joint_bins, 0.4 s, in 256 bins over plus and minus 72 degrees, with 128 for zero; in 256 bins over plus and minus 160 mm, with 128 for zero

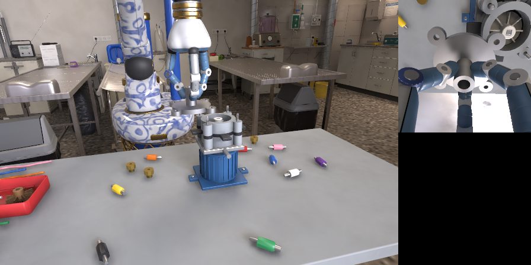R joints 8 27 29 81 -14 76 -38, 546 100 1041, 0 -1 -100, 50 86 -1, 16, tips 0 -16 146, 13 9 146, -14 9 146. Torso joints 495. Base. Camera 1085 -8 1160, -91 21 -36, 23 97 -3

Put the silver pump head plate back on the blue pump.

117 125 130 135 128 124 142 3 128 128 128 128 128 128 128 128 128 128 128 128 128
